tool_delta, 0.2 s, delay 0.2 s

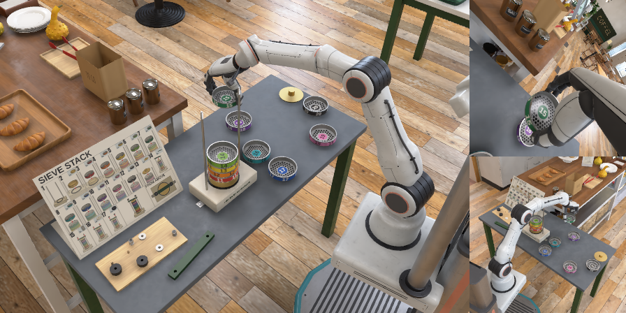R -38 1105 1394, 10 99 14, -80 0 60, 99, tips 21 6 177, 34 126 178, 9 127 178, -14 60 80, -31 59 72. Base. Camera 1303, 0 72 70, 100 0 0

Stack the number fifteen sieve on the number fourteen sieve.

R571481440501500506485t500514500i499494500m500493499r500500500l501499500 B500500500
